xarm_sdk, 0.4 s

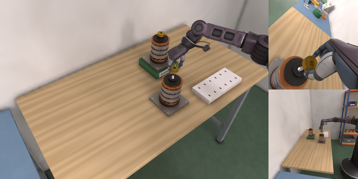R 577 -391 230, 3 3 -100, 70 71 4, 21, tips 12 16 104, 12 62 105, 5 38 53, -8 36 47, -18 35 43. Base. Camera 444 391 891, 27 -64 -72, -92 -39 0
arm.set_servo_cartesian([577.4, -391.0, 230.5, 177.8, -0.1, 135.2])
arm.set_gripper_position(227)
arm.move_thumb(11.6, 15.6, 104.3)
arm.move_index(12.3, 61.5, 105.3)
arm.move_middle(5.2, 37.8, 52.8)
arm.move_ring(-8.3, 35.7, 46.7)
arm.move_little(-18.4, 35.0, 42.8)
base.move(0.0, 0.0, 0.0)

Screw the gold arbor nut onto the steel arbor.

arm.set_servo_cartesian([577.2, -390.9, 209.9, 177.7, -0.1, 135.2])
arm.set_gripper_position(64)
arm.move_thumb(12.5, 32.6, 100.4)
arm.move_index(14.7, 45.4, 101.6)
arm.move_middle(5.2, 37.9, 52.7)
arm.move_ring(-8.4, 35.8, 46.4)
arm.move_little(-18.1, 35.0, 42.8)
base.move(0.1, 0.0, 0.0)
